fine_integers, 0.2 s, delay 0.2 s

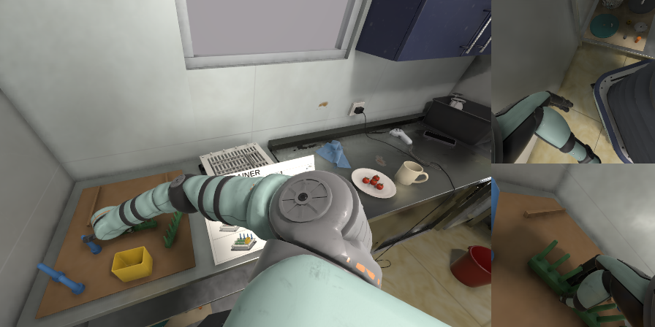R 603 -195 828, 0 -1 -100, 74 -67 0, 14, tips 13 25 104, 17 51 106, 3 52 105. L 86 276 537, -56 -40 -72, -67 -29 68, 81, tips 13 10 103, 18 -89 104, 3 -90 105. Base. Head -59 40. Camera 51 -72 1498, 38 -65 -66, -86 -52 3
60253,-19520,82776,28678,12692,-66,1362,1292,2504,10439,1740,5085,10562,341,5166,10518,8647,27590,53703,20525,-12730,-3774,8060,1276,1037,10330,1781,-8905,10425,345,-8954,10525,0,0,0,-10269,7029

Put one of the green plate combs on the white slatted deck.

60146,-20292,89511,28682,12691,-73,46,1391,3541,10112,1734,4378,10298,354,4818,10403,8660,27591,53703,20536,-12736,-3774,8060,1268,1035,10330,1782,-8905,10426,344,-8954,10525,-12,-8,-2,-10248,7023
